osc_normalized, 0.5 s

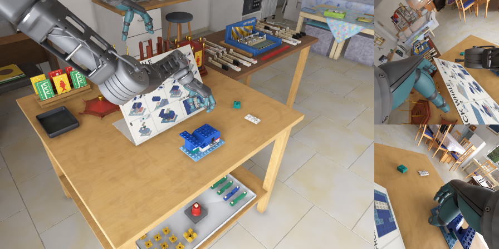R 584 -271 106, -1 0 -100, 60 -80 -1, 48, tips 15 15 124, 24 78 126, 6 79 125, -10 40 66. L 457 -51 379, 0 0 -100, -100 0 0, 96, tips 15 12 123, 21 -106 124, 4 -106 125, -13 -107 122. Base. Camera -54 -931 747, 51 59 -62, 76 -65 0

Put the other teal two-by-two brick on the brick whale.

[0.000, 0.000, 0.000, 0.000, 0.000, 0.000, 0.00, 0.000, 0.000, 0.000, 0.000, 0.000, 0.000, 0.000, 0.000, 0.000, 0.000, 0.000, 0.000, 0.000, 0.000, 0.000, 0.000, 0.000, 0.000, -1.00, 0.000, 0.000, 0.000, 0.000, 0.000, 0.000, 0.000, 0.000, 0.000, 0.000, 0.000, 0.000, 0.507, 0.002, 0.000]
